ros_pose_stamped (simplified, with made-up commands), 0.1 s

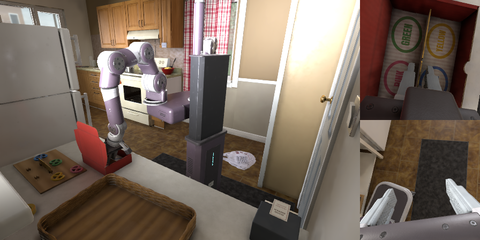R 263 -313 128, 46 26 -85, 50 -87 0, 94. L 98 458 32, 42 9 -90, 21 -98 0, 22. Base. Camera -769 758 566, 69 -63 -36, -67 -74 1
right_pose: {position: {x: 0.2633, y: -0.3134, z: 0.1283}, orientation: {x: -0.928, y: -0.248, z: -0.268, w: 0.069}}
right_gripper: {position: 0.0940}
left_pose: {position: {x: 0.0978, y: 0.4580, z: 0.0321}, orientation: {x: -0.970, y: -0.103, z: -0.219, w: 0.025}}
left_gripper: {position: 0.0219}
base: {forward: 0.0000, left: 0.0000, turn_left: 0.000}

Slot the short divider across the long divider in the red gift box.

right_pose: {position: {x: 0.2633, y: -0.3135, z: 0.1282}, orientation: {x: -0.928, y: -0.248, z: -0.268, w: 0.069}}
left_pose: {position: {x: 0.0979, y: 0.4577, z: 0.0322}, orientation: {x: -0.970, y: -0.104, z: -0.220, w: 0.024}}
base: {forward: 0.0000, left: 0.0001, turn_left: 0.000}
